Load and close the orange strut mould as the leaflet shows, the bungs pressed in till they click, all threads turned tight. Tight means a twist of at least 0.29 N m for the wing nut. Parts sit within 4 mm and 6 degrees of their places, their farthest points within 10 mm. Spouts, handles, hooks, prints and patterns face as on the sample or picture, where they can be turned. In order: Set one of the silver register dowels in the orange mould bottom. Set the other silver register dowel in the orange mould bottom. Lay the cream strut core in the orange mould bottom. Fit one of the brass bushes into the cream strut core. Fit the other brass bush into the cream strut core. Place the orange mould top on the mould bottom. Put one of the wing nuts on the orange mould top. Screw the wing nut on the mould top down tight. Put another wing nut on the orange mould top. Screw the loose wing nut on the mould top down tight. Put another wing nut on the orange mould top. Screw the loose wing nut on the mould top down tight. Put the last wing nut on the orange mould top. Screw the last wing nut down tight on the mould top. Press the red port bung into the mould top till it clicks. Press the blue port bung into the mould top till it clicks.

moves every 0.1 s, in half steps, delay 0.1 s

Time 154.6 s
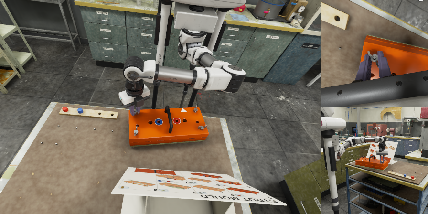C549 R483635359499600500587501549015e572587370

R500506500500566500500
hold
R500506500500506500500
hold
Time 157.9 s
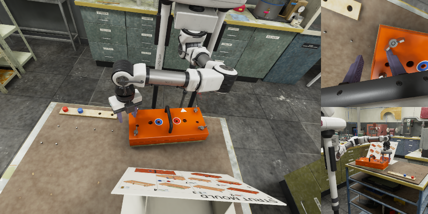C549 R476633350500600500585500552050e563586368

R484500546500488500500
R494500548500490500500
R507500539502490501500
R525500521502488501500
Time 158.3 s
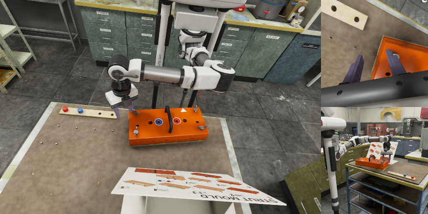C549 R472633357499600499581501559049e561585368

R537500512500488500500
R538500499500488500500e535506506
R537500489501490498500
R531502469501490498500
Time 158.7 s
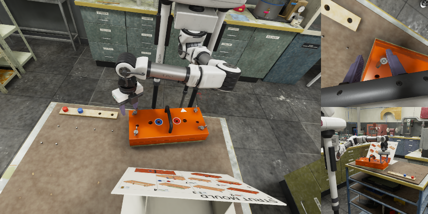C549 R478633360499600499576501565049e567585369

R529502452501490498500
R519502449500488500500
R504500457500488500500
R483500471500490500500
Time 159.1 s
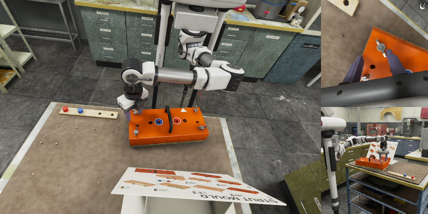C549 R483633353499600500571501570050e571586370

R470500480498490499500
R464500491497490501500
R466500501499490502500
R469500522500490500500
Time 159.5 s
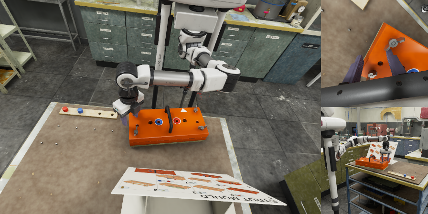C549 R479634348500600500566501575050e566586368

R470500539500488500500
R480500546500488500500
R496500538500488500500
R517500529500490500500
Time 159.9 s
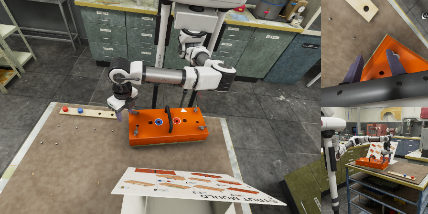C549 R473634354500600500560501580049e562584368

R530500520502490501500
R537500512502488501500
R538500501500488500500
R540500478500490500500
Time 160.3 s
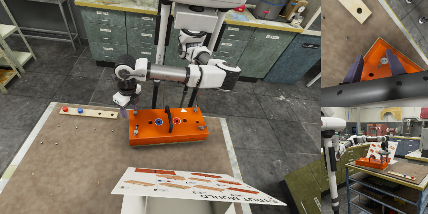C549 R478634358499600500554501584049e567584369

R541502462500490500500
R523510489
R499518529
R488514538
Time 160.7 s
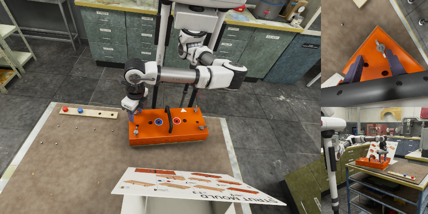C549 R485634354499600499548501588049e573584371

R493506519
hold
hold
R500500500
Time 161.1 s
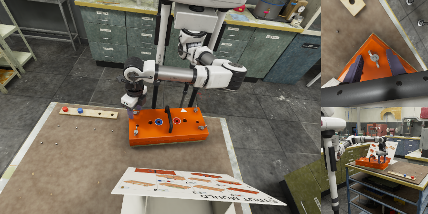C549 R483636359499600499548501588049e573584371

R500500500500500500460
R500500500500500500460
R500500500500500500460
hold
R500500500500500500460
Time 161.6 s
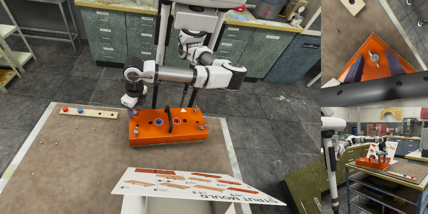C549 R483636359499600499548501588040e573585371

hold
hold
hold
R500500500500520500500
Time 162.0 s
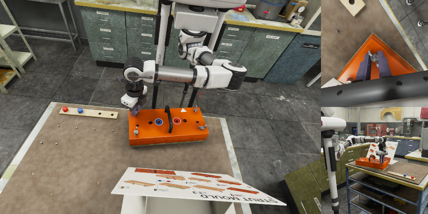C549 R483636359499600499548501588016e573585371

R500500500500554500500
R500500500500584500500
R500500500500594500500
R500500500500596500500
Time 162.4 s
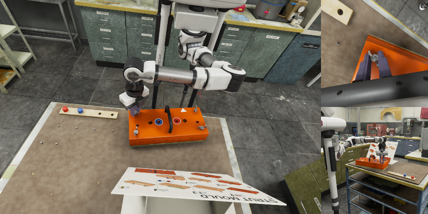C549 R483636359499600500578501562016e573587370

R500500500500596500500
R500500500498596499500
R500500500498596499500
R500500500498598499500
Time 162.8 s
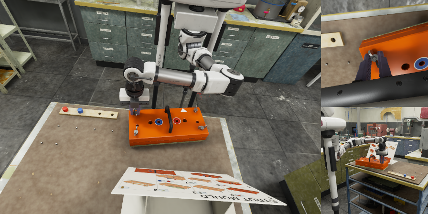C549 R483636359499600500600501501016e572591369

R500500500500598500500e496506498
R500500500500596500500e499488502
R500500500500596500500
R500500500500588500500
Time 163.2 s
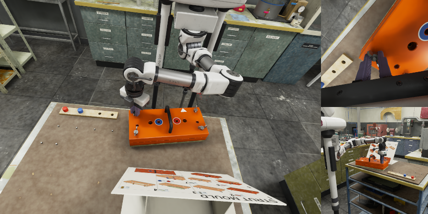C549 R483636359499600500580501440016e572592369

R500500500500570500500
R500500500500544500500
R500500500500524500500
hold
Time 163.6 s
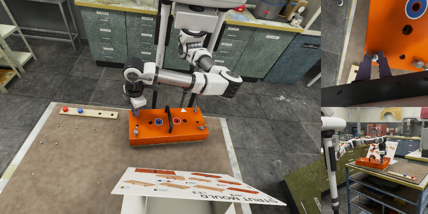C549 R483636359499600500551501414016e572593368

hold
R500500500500506500522
hold
hold
hold
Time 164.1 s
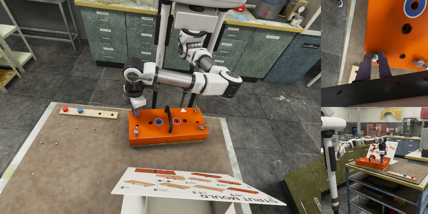C549 R483636359499600500549500413016e572593368

hold
hold
R500496500
R500482500
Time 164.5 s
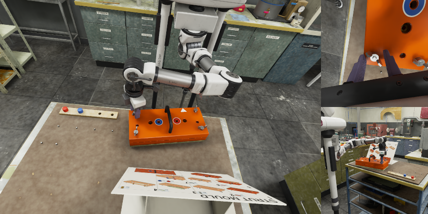C549 R483636359499600500548500412038e572593368

R498468499498496499500
R492458503501484498500
R482458505503466495500e475444505
R460470509506440492500e450428506
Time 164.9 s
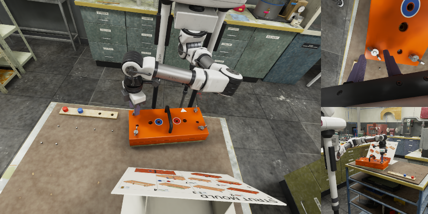C549 R482630360500600500554500416038e571590369

R438482512510418489506e428438502
R425494516514406489500
R420502516517404493500
R422508517515406496500
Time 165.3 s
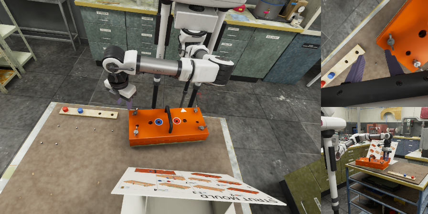C549 R470627362505599510590500457044e558579369

R425508516516410499500
R428508514515414501500
R431510513514418503500
R432510511513422504500e477498502
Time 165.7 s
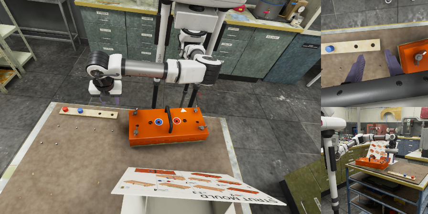C549 R455628365496598522599500517044e546579368

R435510510513426506500
R437510506512428508500
R440510508509432509500
R443510507509434509500
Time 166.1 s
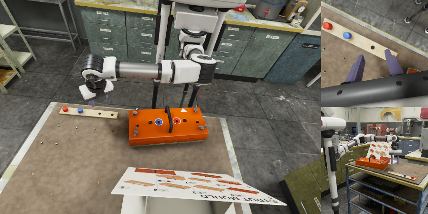C549 R442630367480595524577500563044e542579369

R444510505506436510500
R447510503506440510500
R449508504505442512500
R453508501504444511500e492496503
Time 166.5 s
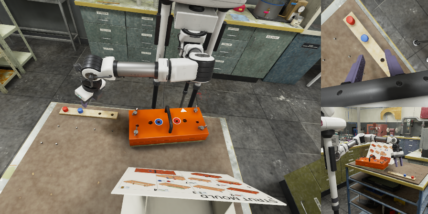C549 R431632368465592517544500590044e541577369

R454510502502446510500e488500501
R453510501502446510500e483510498
R453510501501446512500e479502501
R455510500501446512500e475506501
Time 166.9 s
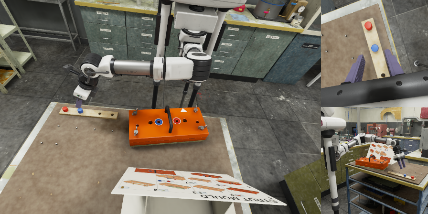C549 R422634368455589503507500600044e538577370

R457510501499446511500e469500505
R458512499497444510500e460510505
R458512499497446510500e454504508
R458510499497446510500e446496514
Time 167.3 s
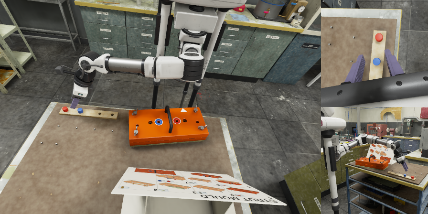C549 R413637368451586485470500595044e532578370

R461510498496446509500e441500515
R462514499494444508500e435516514
R462518499494444508500
R465518498494446508500
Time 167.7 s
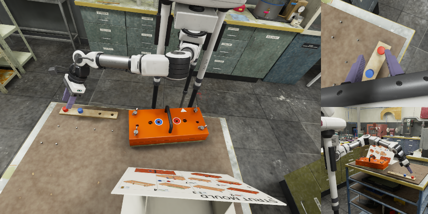C549 R405639368456583465437500578044e520579373

R471520499492450507500
R481524497493458505500
R489528499494470504500
R496534498497484501500
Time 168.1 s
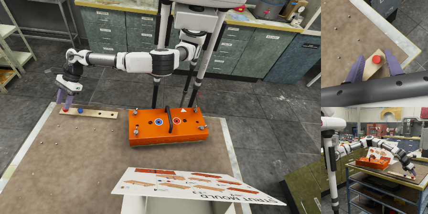C549 R400644368467579448416500554044e507581378

R500534500
R500524500
hold
hold
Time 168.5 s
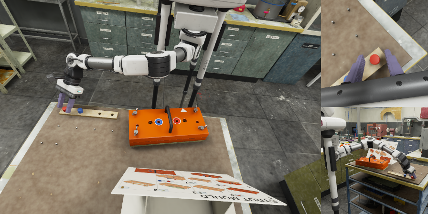C549 R399650368469579447413500550044e503584379

hold
R500500500500500500460
R500500500500500500460
R500500500500500500460
hold
R500500500500500500463
hold
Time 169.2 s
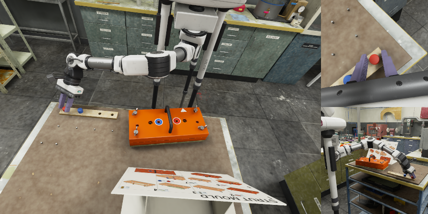C549 R399649368469579447413500550023e503584379

R500500500
hold
R500490500
R500476500
R502452501
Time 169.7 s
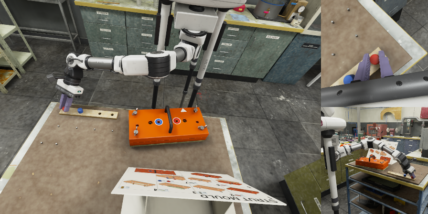C549 R399649368469579447413500550020e503584379

R504432502
R511410501502502501500
R521398502502504501500e533472492
R538394504500506500500e547486481
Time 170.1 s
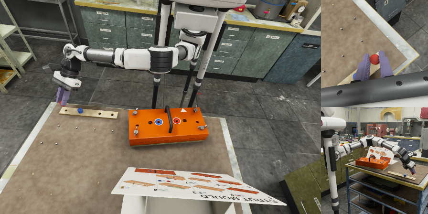C549 R400636368469579447414500551020e506578380

R556402508500506500500e559492476
R576416509498506499500e572496471
R594434509498508499500e585502469
R606456511500508500500e599500471
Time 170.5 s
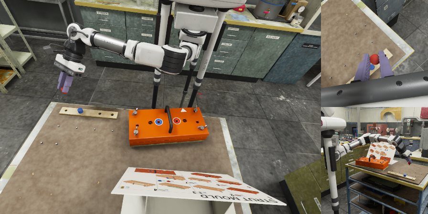C549 R411616369466578448416499554020e517576375

R614474510501508498500e610496477
R618488510501508498500
R618496510501510498500
R620502506501510498500
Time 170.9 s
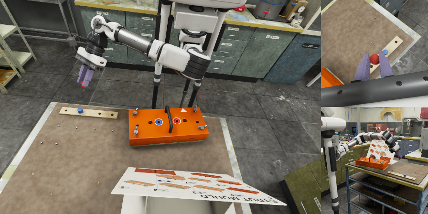C549 R433609371463578450419500559020e538575370

R620504502501510498500
R620504497503510499500
R618502492503510499500
R619502485501510498500
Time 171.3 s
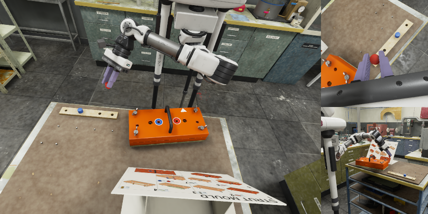C549 R457609372459578452424500565020e564579370

R619504481500510500500e638540542
R617502476500510500500
R616502473500510500500
R614502468501510498500
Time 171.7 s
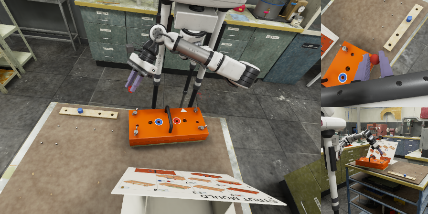C549 R480609368456578455429500570020e591587378

R613504462501510498500
R612506460500510500500
R612512460500508500500e579578575
R609524460500508500500e562584573
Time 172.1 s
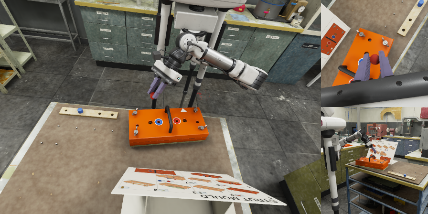C549 R503610361453578458434500575020e612601392

R601542463501506498500
R585560469501506498500
R565572477500504500500
R540570487
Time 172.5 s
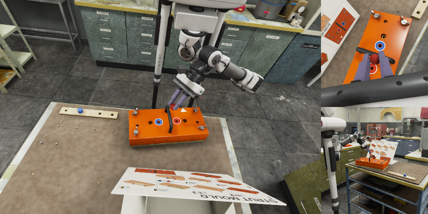C549 R523617354451578461437500578020e623618406

R519558494
R505536498
R500516500
R500504500
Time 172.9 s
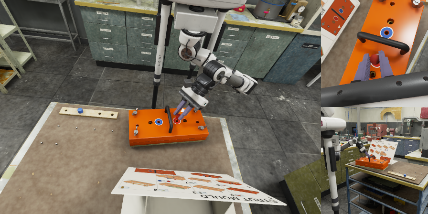C549 R529629352451578461438500579020e625628414

hold
hold
R500512500
R498524499501500498500
R496530498
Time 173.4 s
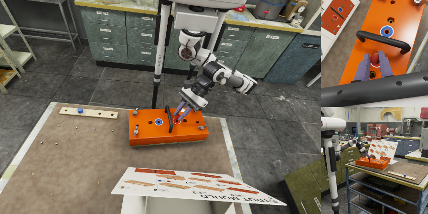C549 R529630352451578461438500579020e625629414

R496528498
R496532498
R496534496
R496534496
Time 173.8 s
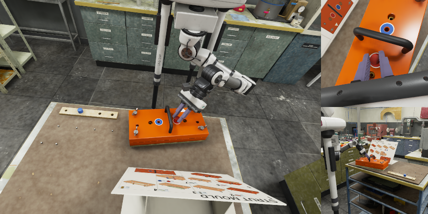C549 R528633352451577460438501578020e625631415

hold
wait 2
R495520497
R496512498
R498504499
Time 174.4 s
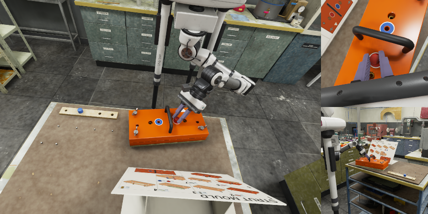C549 R528634352451577460438501578020e625632415

R500500500
R500498500
hold
hold
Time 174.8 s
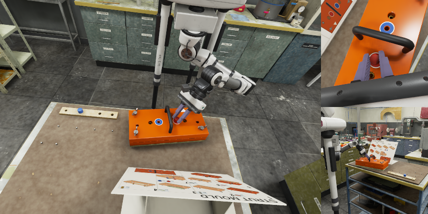C549 R528634352451578461438501579020e625631415

R502498501500500500515
hold
hold
hold
hold
